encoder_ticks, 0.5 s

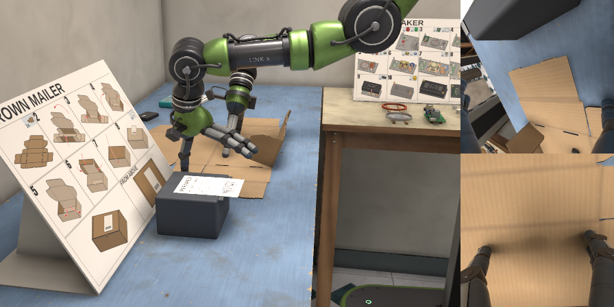R joints -16 15 69 39 -66 93, 570 -19 813, 18 -1 -98, -1 -100 1, 126, tips 0 -81 143, 12 78 145, -12 83 142. L joints 3 27 58 13 -78 149, 566 244 846, -48 9 -87, 76 -45 -47, 126, tips 0 100 129, 12 -101 129, -12 -101 129. Torso joints 722. Base. Camera 431 1221 1252, 10 -93 -35, -99 -11 -1
1861,2215,2828,2487,1299,3101,126,0,-81,143,12,78,145,-12,83,142,2087,2350,2707,2195,1161,3749,126,0,100,129,12,-101,129,-12,-101,129,722,0,0,2048

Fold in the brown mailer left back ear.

1856,2219,2806,2479,1309,3098,126,0,-79,144,12,78,145,-12,78,145,2153,2384,2625,2371,1140,3640,126,0,109,121,12,-102,128,-12,-102,128,721,0,0,2048
